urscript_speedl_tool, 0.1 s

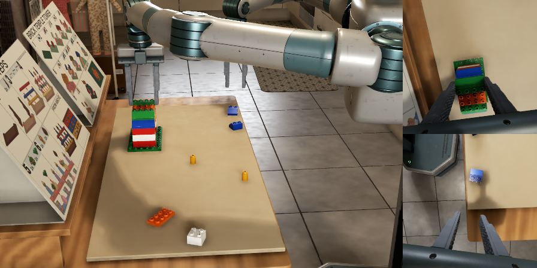R 104 630 1818, 0 100 0, -99 0 12, 43. L -179 588 1561, 0 100 -1, 100 0 5, 62. Base. Camera 711, -1 41 91, 100 2 0

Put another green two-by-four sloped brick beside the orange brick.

speedl(in_tool([0.000, 0.000, 0.000, 0.00, 0.00, 0.00]), a=5) # right
rq_move(169) # right
speedl(in_tool([-0.005, 0.006, 0.009, 0.00, 0.00, 0.00]), a=5) # left
rq_move(161) # left
set_base([0.000, 0.000, 0.00])
